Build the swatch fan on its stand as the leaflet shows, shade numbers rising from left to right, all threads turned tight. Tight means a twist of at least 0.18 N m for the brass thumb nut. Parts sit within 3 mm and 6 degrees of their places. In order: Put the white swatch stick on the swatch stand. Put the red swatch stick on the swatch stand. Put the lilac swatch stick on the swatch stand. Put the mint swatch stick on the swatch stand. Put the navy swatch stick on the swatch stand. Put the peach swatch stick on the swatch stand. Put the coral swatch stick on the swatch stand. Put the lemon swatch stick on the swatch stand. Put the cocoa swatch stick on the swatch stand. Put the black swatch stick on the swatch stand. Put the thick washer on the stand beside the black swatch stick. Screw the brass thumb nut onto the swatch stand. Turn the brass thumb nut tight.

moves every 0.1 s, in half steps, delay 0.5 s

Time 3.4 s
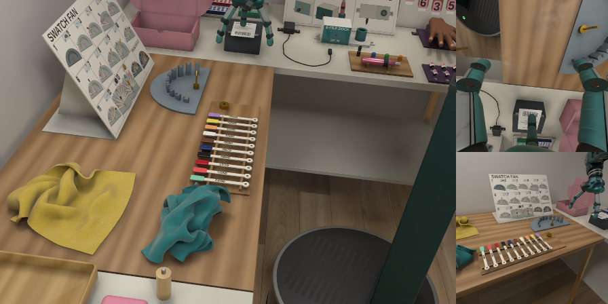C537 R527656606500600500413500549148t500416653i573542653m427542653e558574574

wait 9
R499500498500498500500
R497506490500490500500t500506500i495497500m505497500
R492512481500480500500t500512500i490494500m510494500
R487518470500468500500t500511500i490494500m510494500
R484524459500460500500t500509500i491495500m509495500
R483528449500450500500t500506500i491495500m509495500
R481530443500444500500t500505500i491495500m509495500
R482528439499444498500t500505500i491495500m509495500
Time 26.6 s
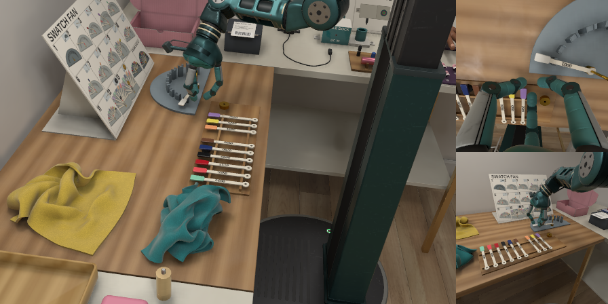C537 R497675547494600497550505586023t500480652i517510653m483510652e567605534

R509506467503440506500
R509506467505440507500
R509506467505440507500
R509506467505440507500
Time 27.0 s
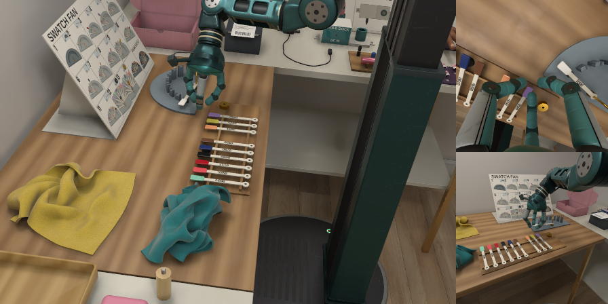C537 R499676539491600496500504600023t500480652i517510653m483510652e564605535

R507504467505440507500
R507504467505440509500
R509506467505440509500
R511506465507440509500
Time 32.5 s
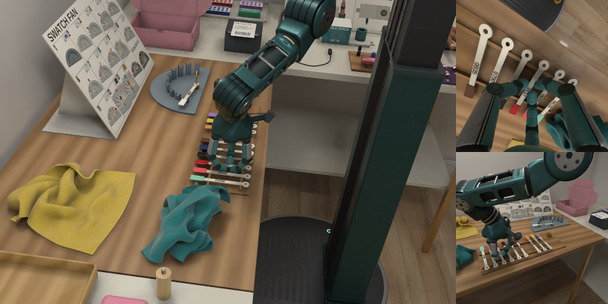C537 R517686487500600500488500401011t500485652i511507652m488507651e555602515

R461478595500462502500i498497498m502497499
R457484606502460502500i498497498m502497499
R457490608502460502500i498497498m502497499
R457494610502460500500i498497499m501497499
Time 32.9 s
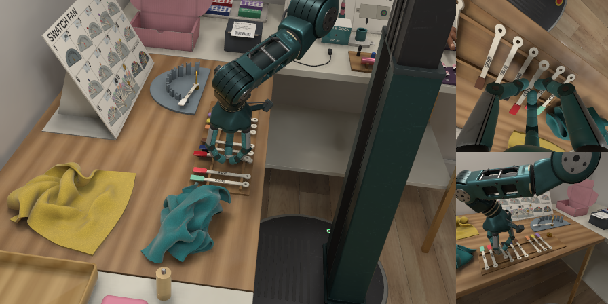C537 R515679491500600499498499400011t500485652i511507652m488507651e559604520

R455494608504462500500i498497499m501497499
R455494608504462502500i498497499m501497499
R455494608502462502500t500506498i498496499m501497499
R457494610502462502500i498496499m501497499
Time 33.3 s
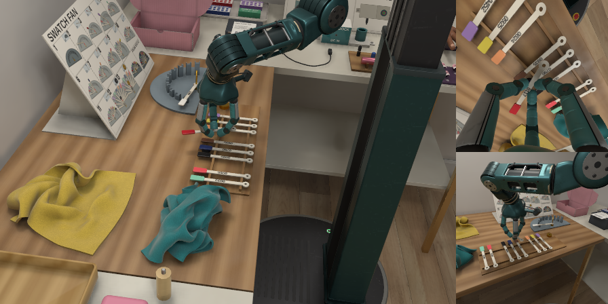C537 R506675513500600498527498404011t500485652i511506652m488507652e567605530

R455494610502462502500i498496499m501497499
R458496604502464502500i498496498m501497498
R458496598502466502500i498496498m501496499
R466496583502472502500i498496498m501496499
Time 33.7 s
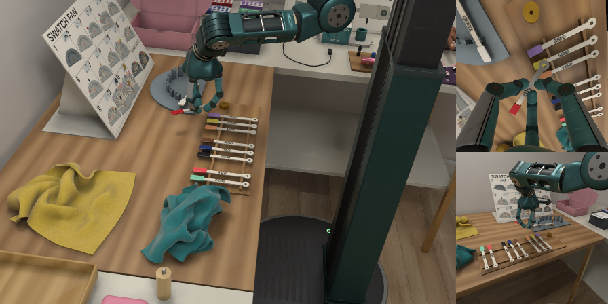C537 R498674534501600499550498413011t500485652i511507652m488507652e570605532

R474496566502478502500i499496498m501496499
R484498545502484502500i499496499m501496499
R489498527500490502500i499496499m501496499
R495500514i499496499m501496499
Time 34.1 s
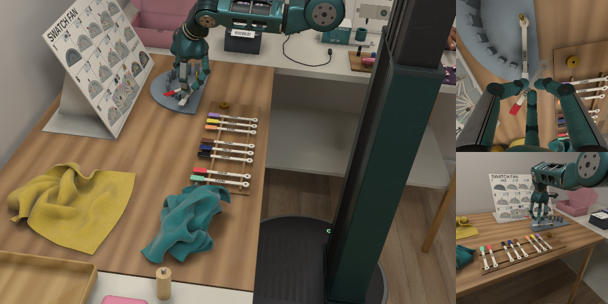C537 R488673559501600499574499433011t500485653i511506652m488507651e564605534

Ri498496498m501496499
Ri498496498m501496499
Ri498496499m501496499
Ri499496499m501496499
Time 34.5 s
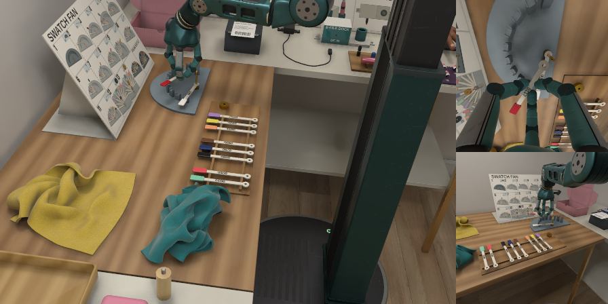C537 R484672570500600500582499442012t500485653i512507652m488507652e559604537

Ri499496499m501496499
Ri498496499m501496499
Ri498496498m501496498
Ri498496498m501496498
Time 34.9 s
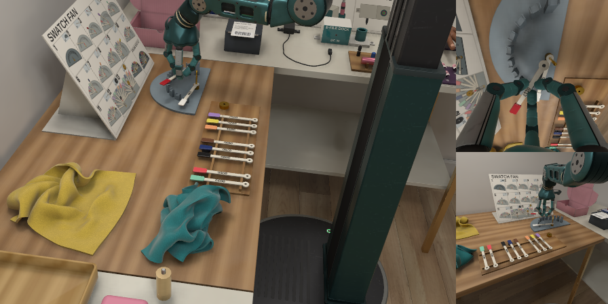C537 R483672571500600500582500443012t500485653i511507652m488507652e558604537

Ri498496498m501496499
R502500498i499496499m501497499
R514500497i499496499m501497499
R526500497500502500500i499496499m501496499
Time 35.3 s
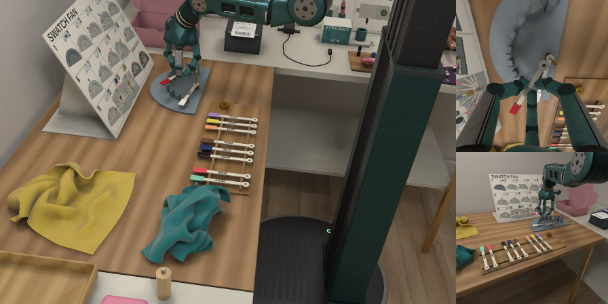C537 R483672571500600500582500443012t500485653i512507652m488507652e558604537

R524502498i498496499m501496499
R514502499i498496499m501496499
R506504499i498496498m501496499
R502506498i498496498m501496499
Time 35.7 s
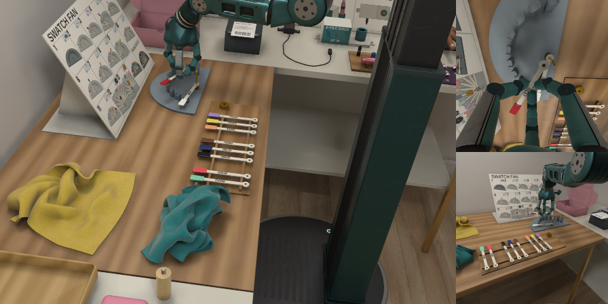C537 R484672571500600500582500443012t500485653i512507652m488507652e560605536

R500508500i498496498m501496499
R500508500i499496499m501496499
R500506500i499496499m501496499
R500506500i499496499m501496499
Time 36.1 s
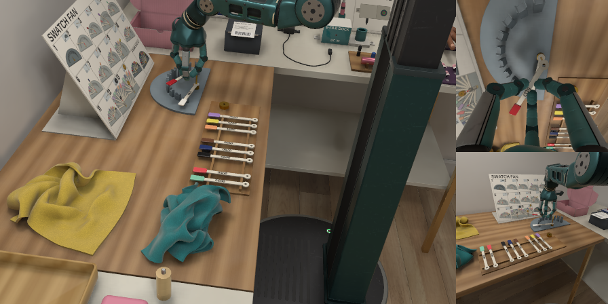C537 R488673570500600500581500442012t500485653i511507652m488507652e563605535

Ri499496499m501496499
R500502500i498496499m501496499
Ri498496498m501496499
Ri498496498m501497499
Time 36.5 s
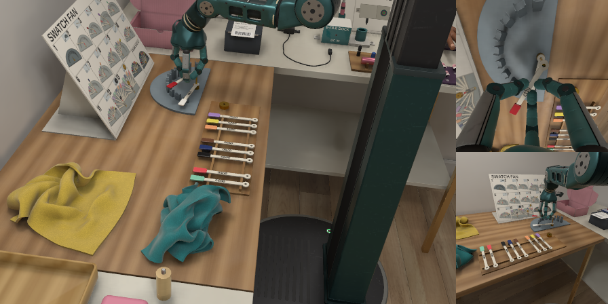C537 R488674570500600500581500442012t500485653i511507652m488507652e563605535

Ri498496498m501497499
Ri499496499m501496499
Ri499496499m501496499
Ri499496499m501496499
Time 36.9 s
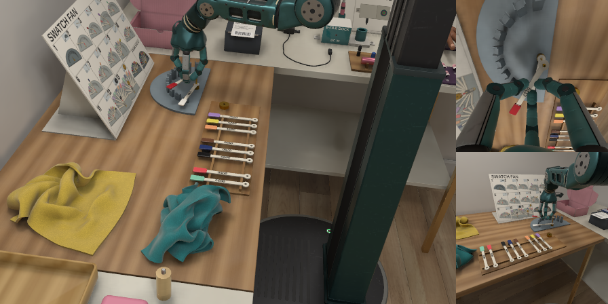C537 R488675570500600500581500442012t500485653i511507652m488507652e563605535

R500502500i499496499m501496499
R500514500i498496499m501496499
R500526500i498496499m501496499
R500532500i498496498m501496499
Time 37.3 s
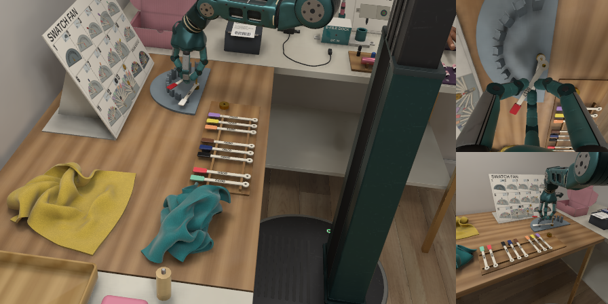C537 R488675570500600500581500442012t500485653i511507652m488507652e563605535

R500530500i498496498m501496499
R500520500i499496498m501496499
R498510500i499496499m501496499
Ri499496499m501496499
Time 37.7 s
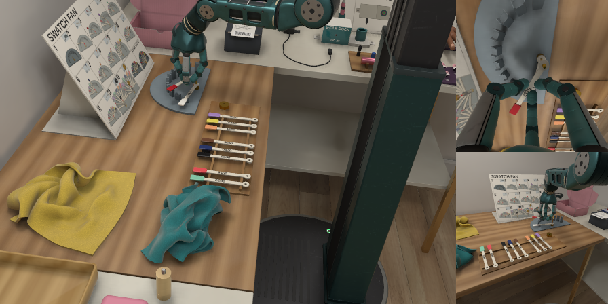C537 R488677570500600500581500442012t500485653i512507652m488507652e562605535

Ri499496499m501497499
Ri499496499m501497499
Ri499496499m501497499
Rt500504498i499497499m501497499
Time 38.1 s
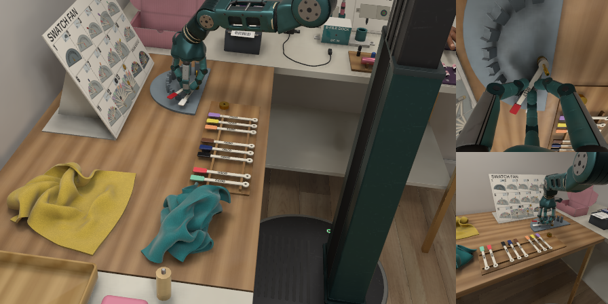C537 R488683570500600500581500442011t500485653i511507652m488507652e561605536

Rt500501500i500499500m500499500
Rt500499500i501500500m499500500
Rt500499500i501501500m499501500
Rt500499499i502501500m498501500
Rt500498499i503502500m497502500
Rt500497499i504502500m496502500
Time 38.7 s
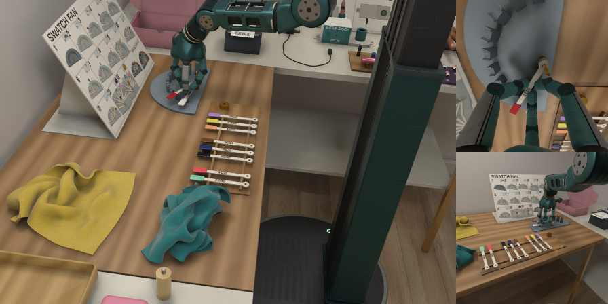C537 R488683570500600500581500442012t500485653i511507652m488507652e561605536

Rt500498500i504502501m496503501
Ri504502501m496502501
hold
Rm497502501
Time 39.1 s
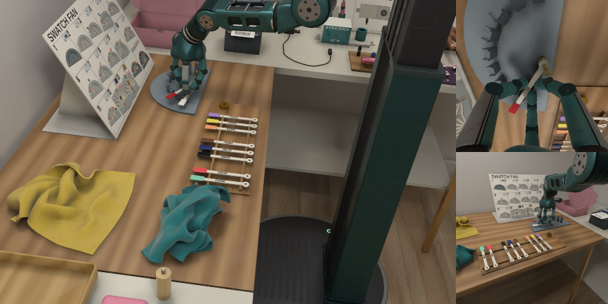C537 R488683570500600500581500442014t500482653i512507651m487507651e561605536

Ri502501501
Ri502501501
R500498500
R502486500m499501501
R504472496500502500500i500500501m501499500
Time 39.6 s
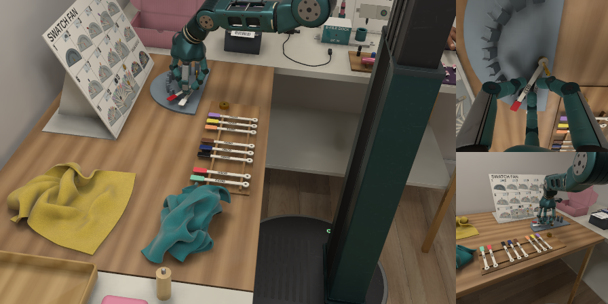C537 R488683570500600500581500442022t500480653i516509652m483510652e561605536

R515466485500514500500
R533470471500528500500i499500500
R548480456500542500500
R559490448500552500500
R562496444500556498500
R562500444500556498500
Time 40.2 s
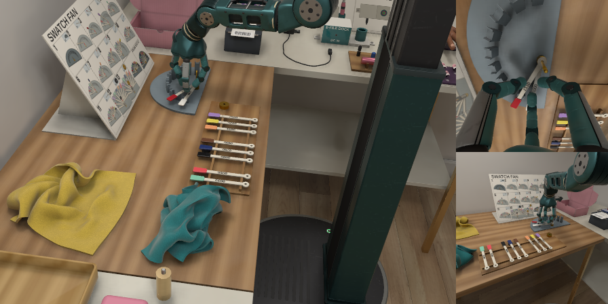C537 R488680570500600500581500441024t500480653i517510653m482510652e562605536

R562502444500556500500
R562504444498556500500
R560506446498554500500
R555508449498550498500
